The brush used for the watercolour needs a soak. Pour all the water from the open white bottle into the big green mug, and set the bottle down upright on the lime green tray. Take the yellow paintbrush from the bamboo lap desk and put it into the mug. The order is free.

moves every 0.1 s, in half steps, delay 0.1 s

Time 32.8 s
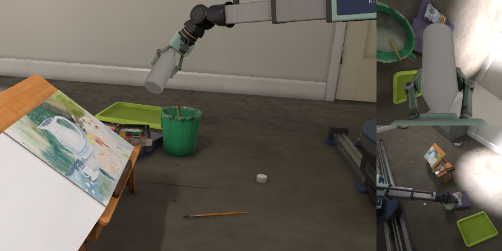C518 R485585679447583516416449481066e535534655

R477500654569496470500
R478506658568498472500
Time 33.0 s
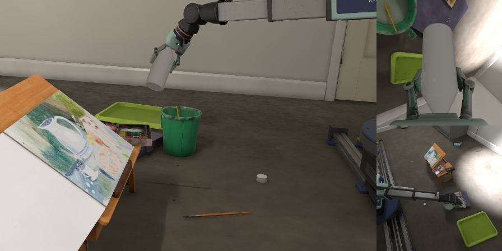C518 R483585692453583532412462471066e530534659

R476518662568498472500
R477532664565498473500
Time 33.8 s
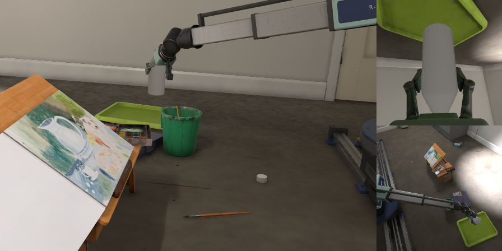C518 R476607740469564570409500459066e513563685

R495632543
R497612526
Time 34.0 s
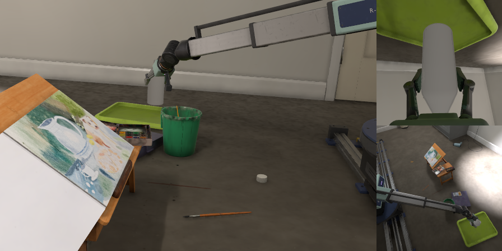C518 R475616744469564570409500459066e512569688

R500584513
R500562506
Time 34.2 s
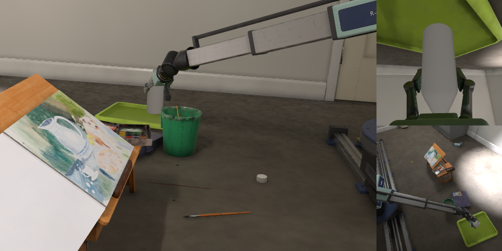C518 R475626746469564570409500459066e511581691

R501546503
R499534502
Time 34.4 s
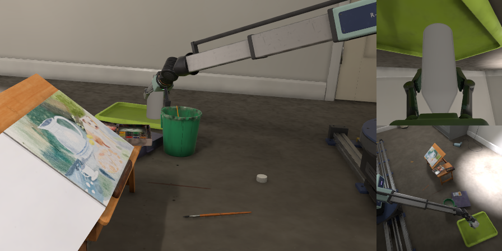C518 R475631746469564570409500459066e511585692

R500522500
hold
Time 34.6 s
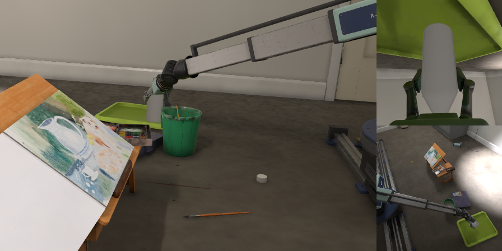C518 R475633746469564570409500459066e511586692

hold
hold
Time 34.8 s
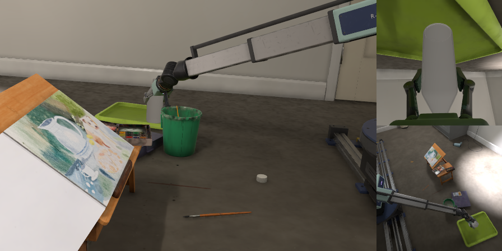C518 R475633746469564570409500459066e511588692

hold
R500502500
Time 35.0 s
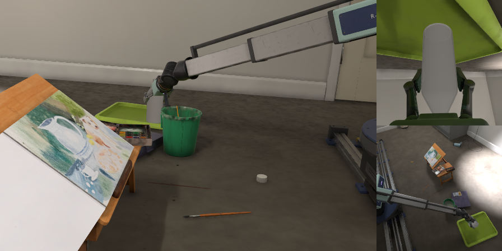C518 R475633746469564570409500459066e511588692

R500502500500500500530
hold
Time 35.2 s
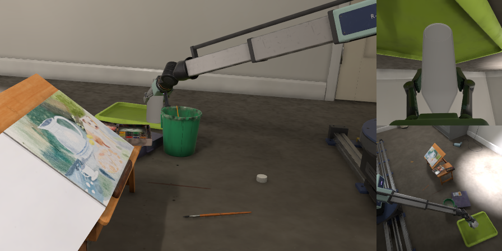C518 R475633746469564570409500459067e511588692

hold
hold
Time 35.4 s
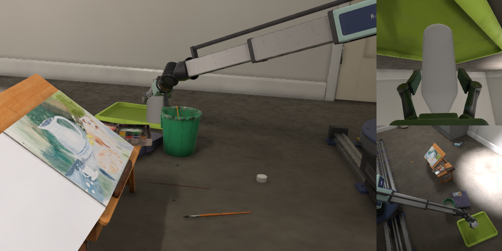C518 R475634746468564570409500459096e511588692

hold
hold
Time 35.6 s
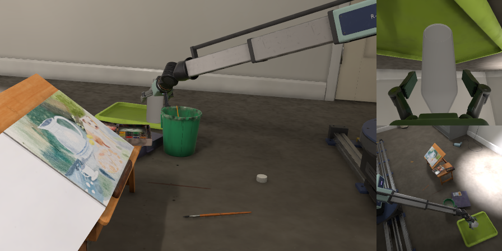C518 R475634746468564570409500459096e511588692

R502496494
R507486486
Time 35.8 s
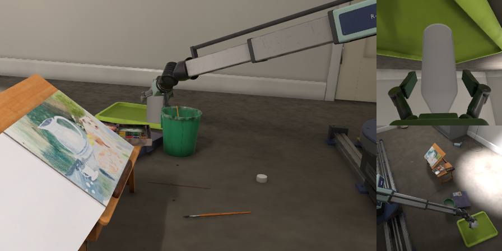C518 R475634746468564570409500459096e511588692

R514468467
R523448449
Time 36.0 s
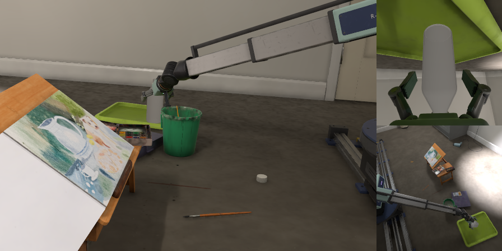C518 R476632745469564570409500459096e511587691

R531426433
R538406420
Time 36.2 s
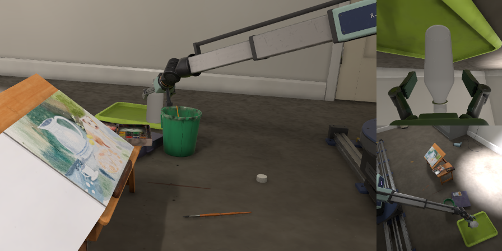C518 R479626739468564570409500459096e515581684

R537394418
R534396425
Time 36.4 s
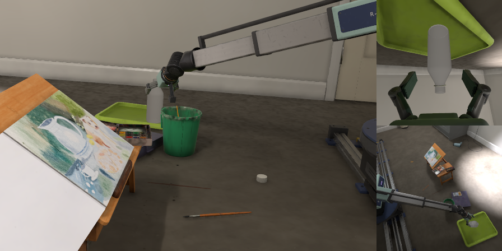C518 R481620734468564570409500459096e517577681

R526412441
R519432460
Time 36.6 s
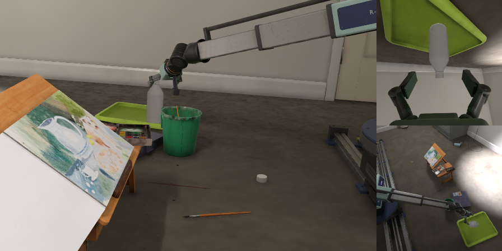C518 R484611727468564570409500459096e520569674

R512456474
R505474487
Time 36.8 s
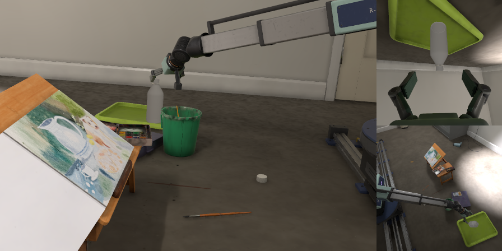C518 R486605724469564570409500459096e523561669

hold
hold
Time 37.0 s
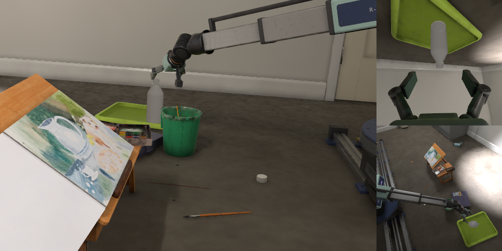C518 R486603723469564570409500459096e523560669

hold
hold
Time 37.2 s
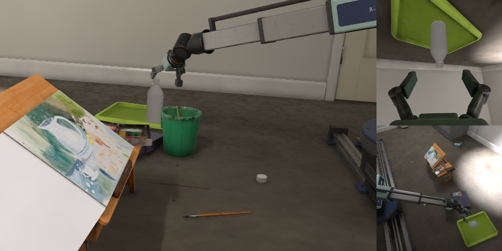C518 R486603723469564570409500459096e523560669

hold
hold
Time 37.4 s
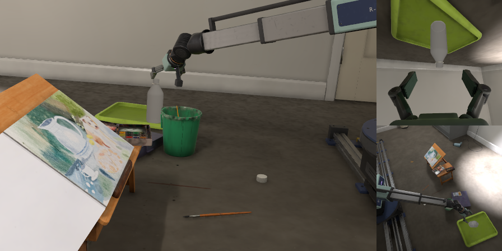C518 R486603723469564570409500459096e523560669

hold
hold
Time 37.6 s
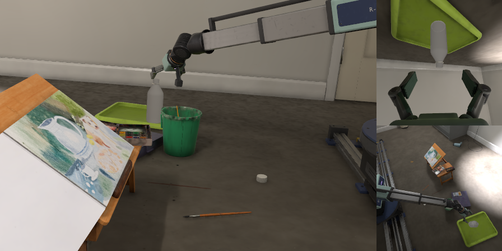C518 R486603723469564570409500459096e523560669

hold
hold
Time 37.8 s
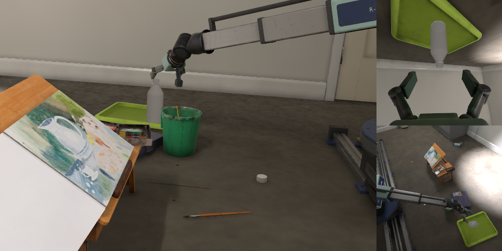C518 R486603723469564570409500459096e523560669

hold
hold
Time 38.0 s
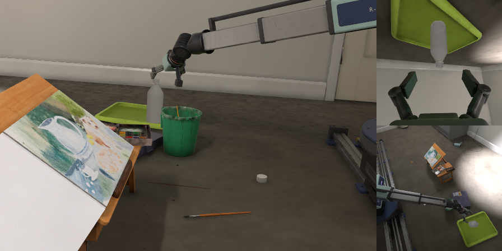C518 R486603723469564570409500459096e523560669

hold
hold
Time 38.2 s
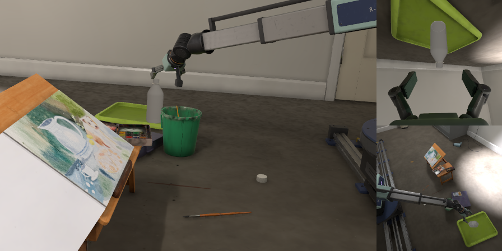C518 R486603723469564570409500459096e523560669

hold
hold
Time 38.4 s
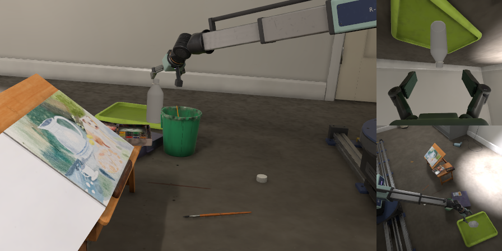C518 R486603723469564570409500459096e523560669

done
